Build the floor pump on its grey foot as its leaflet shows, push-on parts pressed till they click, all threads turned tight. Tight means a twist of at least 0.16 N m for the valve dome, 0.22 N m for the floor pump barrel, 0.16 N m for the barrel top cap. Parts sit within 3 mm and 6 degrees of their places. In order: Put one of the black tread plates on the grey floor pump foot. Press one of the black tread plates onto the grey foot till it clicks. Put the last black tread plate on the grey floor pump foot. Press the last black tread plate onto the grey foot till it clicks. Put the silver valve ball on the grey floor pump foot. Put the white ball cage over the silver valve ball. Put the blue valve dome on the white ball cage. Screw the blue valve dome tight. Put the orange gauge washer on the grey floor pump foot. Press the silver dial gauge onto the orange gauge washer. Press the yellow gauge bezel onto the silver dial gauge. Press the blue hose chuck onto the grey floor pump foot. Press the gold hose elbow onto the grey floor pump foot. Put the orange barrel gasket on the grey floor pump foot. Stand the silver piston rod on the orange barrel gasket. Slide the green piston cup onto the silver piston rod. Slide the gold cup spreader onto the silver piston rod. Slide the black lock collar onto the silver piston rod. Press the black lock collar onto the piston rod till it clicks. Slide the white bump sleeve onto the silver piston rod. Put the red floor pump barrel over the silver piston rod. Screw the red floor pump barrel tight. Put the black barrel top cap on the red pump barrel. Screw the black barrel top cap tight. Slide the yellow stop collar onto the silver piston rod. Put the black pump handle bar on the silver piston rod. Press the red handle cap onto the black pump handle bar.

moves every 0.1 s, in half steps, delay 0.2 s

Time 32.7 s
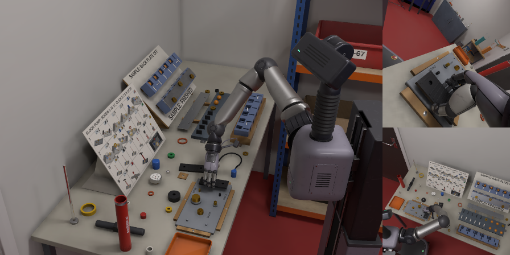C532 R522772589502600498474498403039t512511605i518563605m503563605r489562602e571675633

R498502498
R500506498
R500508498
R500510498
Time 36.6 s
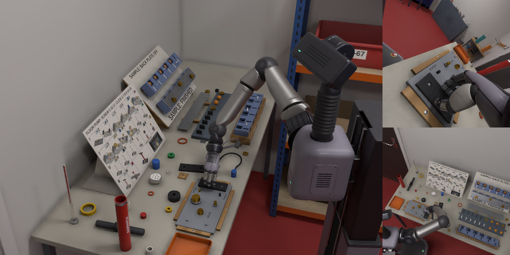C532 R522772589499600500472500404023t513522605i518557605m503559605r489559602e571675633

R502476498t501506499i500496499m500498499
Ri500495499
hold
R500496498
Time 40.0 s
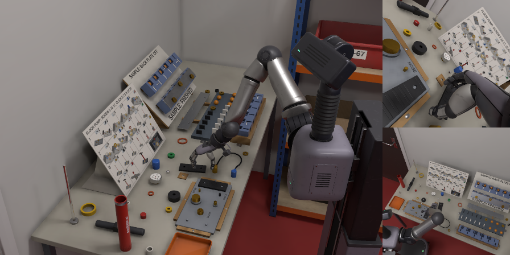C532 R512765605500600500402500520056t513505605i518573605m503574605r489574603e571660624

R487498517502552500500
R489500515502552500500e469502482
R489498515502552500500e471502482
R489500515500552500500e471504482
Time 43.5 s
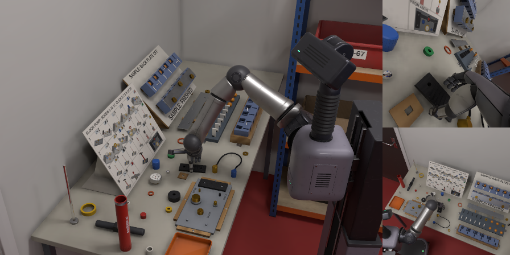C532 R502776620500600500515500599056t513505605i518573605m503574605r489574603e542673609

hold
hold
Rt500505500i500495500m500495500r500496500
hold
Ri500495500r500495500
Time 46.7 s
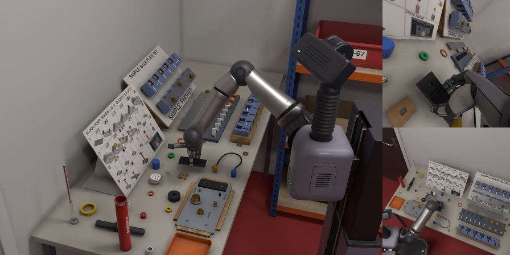C532 R502769620500600500515500599039t513510605i517562605m503562606r489560602e546668610

R504466472500456500500
R502466466500450500500
R502472462500448500500
R502478458500448500500
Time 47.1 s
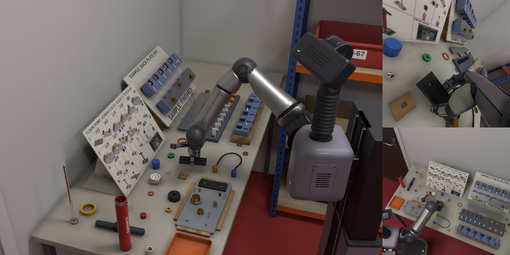C532 R502766618500600500502500600039t513510605i517562605m503562606r489560602e548665610

R503484454500448500500t499516497i501491498m501495498
R503488452500450500500
R503492450500450500500
R503496448500450500500
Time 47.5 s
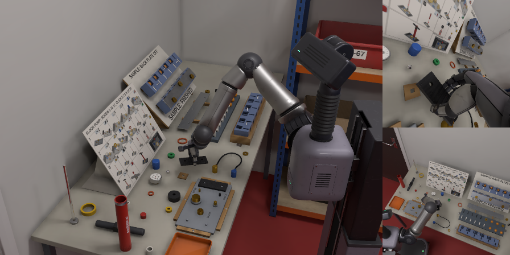C532 R502763613500600500477500597039t513510605i517562605m503562606r489560602e552660609

R503498446498448502500
R503498446498448502500
R503498446498448500500
R503498446500448500500e506498506
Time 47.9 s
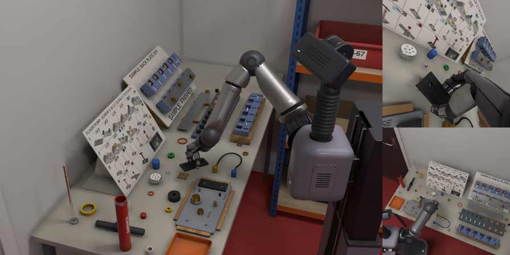C532 R503761604500600500448500585039t512510604i518561605m504562605r489560602e554658608

R503498446500448500500
R503500446500448500500
R503500446500450500500
R501498444500450502500t501516498
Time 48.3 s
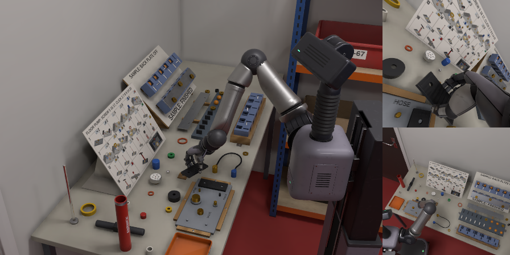C532 R503761596500600500426500567039t512510604i518561605m504562605r489560602e555657609

R501498444500450502500
R501498446500448500500
R503498446500448500500
R503498446500448500500
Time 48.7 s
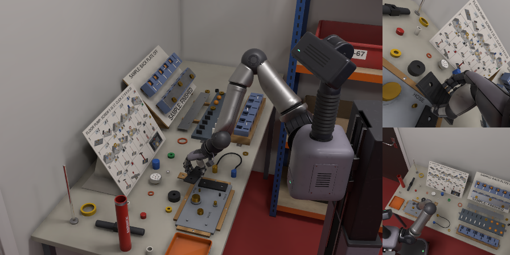C532 R503761587499600500410499544039t512510604i518561605m504562605r489560602e555657609

R503500446500448500500
R503500448500448500500
R503500448500448500500t502516498
R501500446498450500500
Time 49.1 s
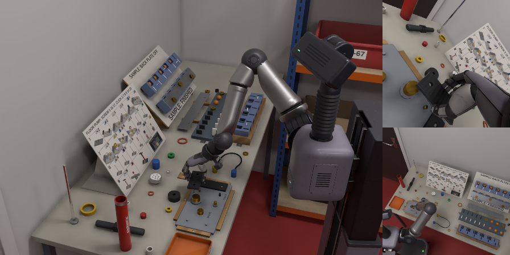C532 R503761580499600500402499520039t512510604i518561605m504562605r489560602e555657609

R501502446498450500500
R501502446500450502500
R503504448500448502500e490514505
R503504446500448500500e488516503
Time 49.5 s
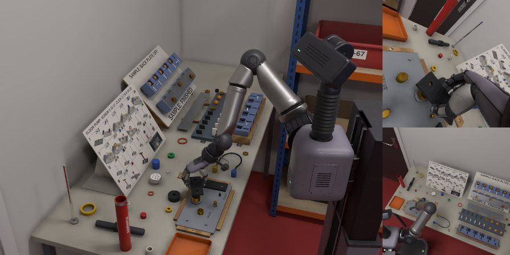C532 R504762572500600499400500492039t513509604i518561605m504561605r489560602e554657609

R503504448498448500500e486516501
R501504448498448500500e484514495
R503504446500448500500e482514493
R501506446500450500500e479516489
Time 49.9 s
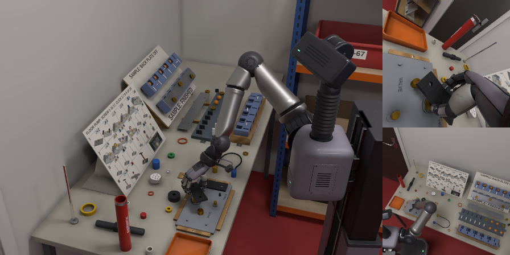C532 R504763564499600499407499464039t513509604i518561605m504561605r489560602e552660609

R503506446500450500500
R501508448500450500500
R503508448500448500500
R503508448498448500500
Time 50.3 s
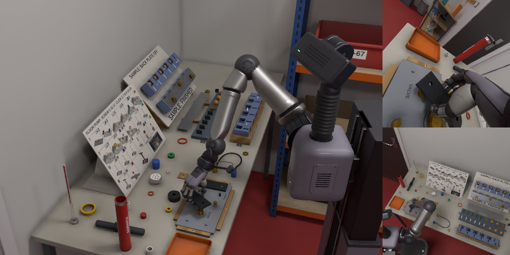C532 R504764555500600499423499437039t513509604i518561605m504561605r489560602e549662607

R503508448498448500500
R503508448498448500500
R503510450500450500500
R503514454500454500500
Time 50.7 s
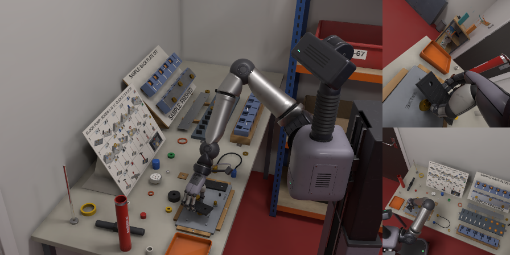C532 R504765547500600499441499419039t513509604i518561605m504561605r489560602e545665605

R502526466500466500500
R501536478
R501532488
R500522494
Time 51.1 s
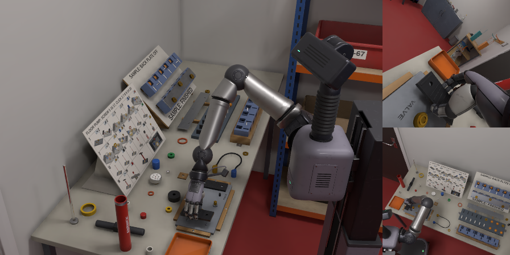C532 R504768539501600499467499406039t513509604i518561605m504561605r489560602e540669601

hold
hold
hold
hold
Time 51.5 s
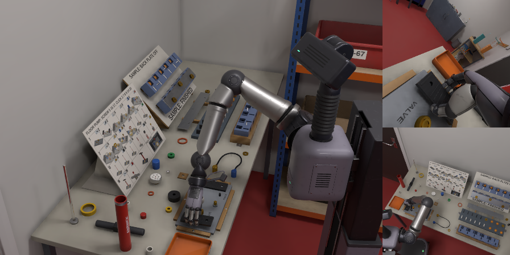C532 R504772538501600498470499405039t513509604i518561605m504561605r489560602e537673601

R500500498500500506500
R500500498501500510500
R500502498501500510500
hold
R502504498
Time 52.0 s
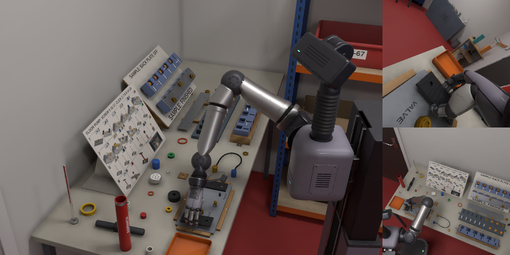C532 R504772538500600498470498405039t513509604i518561605m504561605r489560602e537673601

R502508498
R500510498
R500510498
hold
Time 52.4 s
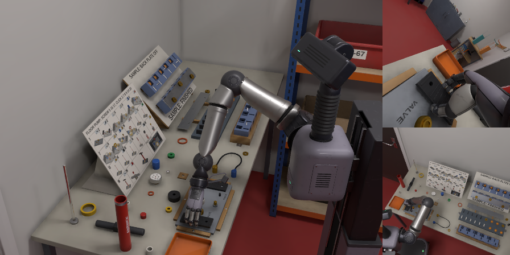C532 R504773538496600499470498405039t513509604i518561605m504561605r489560602e537674602

R502504498
hold
Rt500517498i499491498m499494498r501499500
hold
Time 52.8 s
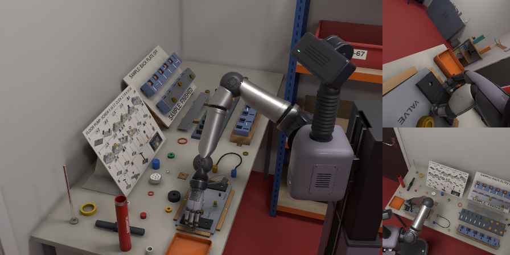C532 R504774538496600499470498405039t513509604i518561605m504561605r489560602e537675602

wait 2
Rt500512499i499493499m501496499
Rt500504500i500498500m500499500
Rt500499500i500501500m500501500r500501500
Rt500498500i500502500m500502500r500503500
Rt500497500i500503500m500503500r500504500
Rt500496500i500504500m500504500r500505500
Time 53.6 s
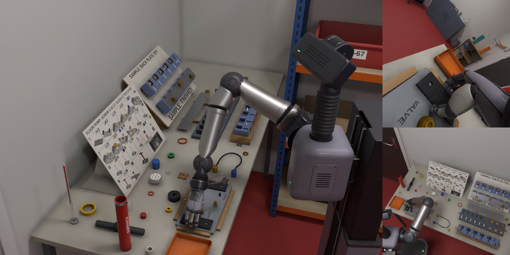C532 R504775538496600499470498405042t513508604i518563605m503562605r490561602e537675602

R500500498i500507500m500507500r500508500
Rm500506500r500507500
Rt499500500i500504500
hold
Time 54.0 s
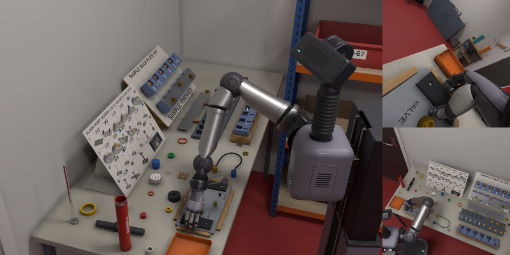C532 R504775538496600499470498405051t513504604i518568605m503568605r490568602e537675602

R500498500t499501500
R502492502500500496500
R502486502502500492500t500506500i500496500m500496500r500496500
R504480504t500513500i500488500m500488500r500488500
R504478502t500513500i500488500m500488500r500488500
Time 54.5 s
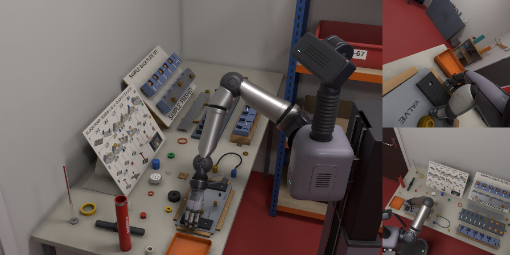C532 R504774538497600499470498405053t512505604i518571605m503571605r490571602e537675602

R504482502t500511500i500495500m500495500r500495500
Rt500503500i500496500m500497500r500497500
R502502500t500503500i500498500r500498500
R500510500t500503499i500496499
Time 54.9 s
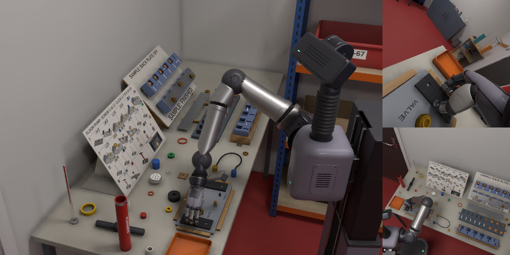C532 R505771539499600500470500405028t513519604i518560605m503560605r490560602e538672601

R500514498t501512497i500492498m501495499
R500516498t500503500i500498500m500499500
R502518498t501507498i500496499m500497499
R504520500t499494502i500505501m500502501
